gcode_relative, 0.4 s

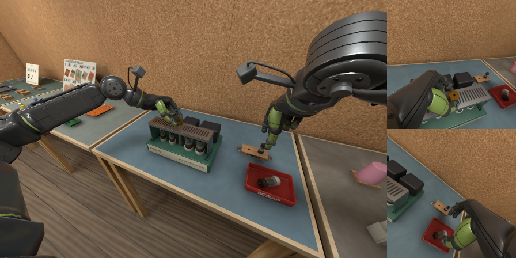R 409 -107 228, -1 0 -100, 98 -18 -1, 53, tips 15 13 124, 24 80 125, 7 81 125, -10 41 66, -21 39 59. L 487 177 186, -14 -67 -73, -98 18 2, 11, tips 15 -28 124, 16 -65 125, 7 -44 63, -10 -42 56, -22 -42 51. Camera 107 22 449, 78 19 -60, 24 -97 0

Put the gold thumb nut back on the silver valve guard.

T2 G91 G1 X0.0 Y-0.1 Z-5.4 A0.0 B0.0 C0.0 S0.0
